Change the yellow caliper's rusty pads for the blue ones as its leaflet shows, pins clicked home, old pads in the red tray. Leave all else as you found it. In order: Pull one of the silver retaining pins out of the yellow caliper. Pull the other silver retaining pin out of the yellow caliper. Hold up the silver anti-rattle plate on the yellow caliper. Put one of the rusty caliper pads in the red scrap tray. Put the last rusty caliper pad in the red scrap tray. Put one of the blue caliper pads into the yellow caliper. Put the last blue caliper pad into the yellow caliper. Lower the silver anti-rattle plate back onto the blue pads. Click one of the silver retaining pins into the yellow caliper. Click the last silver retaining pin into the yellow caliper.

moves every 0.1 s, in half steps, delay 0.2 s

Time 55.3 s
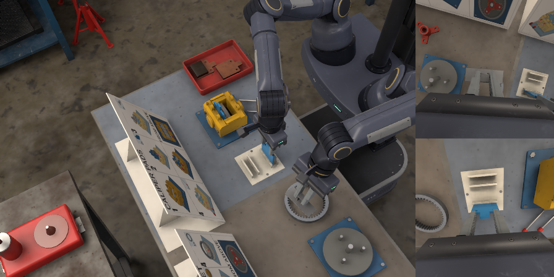C559 R522822434500600500451500587034e520757512 L540803383472593477437500578017e629729421

hold
hold
hold
hold
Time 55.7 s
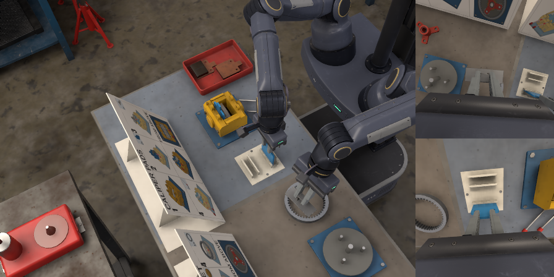C559 R522822434500600500451500587019e520757512 L540803383472593477437500578017e629729421

hold
R502486503
R502472503
R500454503500492500500
R498444504500482500500
R497446507500462500500
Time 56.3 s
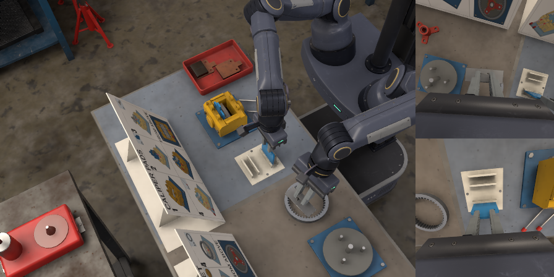C559 R522821434500600500451500587019e521756512 L540803383472593477437500578017e629729421

R497452510500444500500
R495456511500428500500
R494454512499420498500
R493454515499416498500
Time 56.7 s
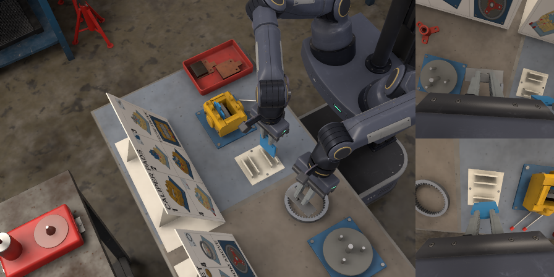C559 R521810435500600501431499573019e522754513 L540803383472593477437500578017e629729421

R492456516500416500500
R490462517500416500500
R488466521500414500500
R482474527498414501500
